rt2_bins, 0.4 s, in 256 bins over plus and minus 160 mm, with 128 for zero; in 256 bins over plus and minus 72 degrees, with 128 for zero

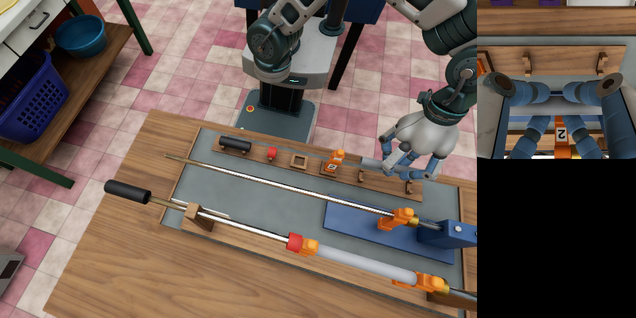R 442 402 120, 26 2 -96, 65 74 19, 28, tips 0 -23 155, 23 0 156, 0 23 157, -24 0 156. Base. Camera 767 156 681, -37 -20 -91, -34 94 -7

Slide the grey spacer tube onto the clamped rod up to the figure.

0 137 72 161 128 124 128 234 128 128 128 128 128 128 128 128 128 128 128 128 128 128 128
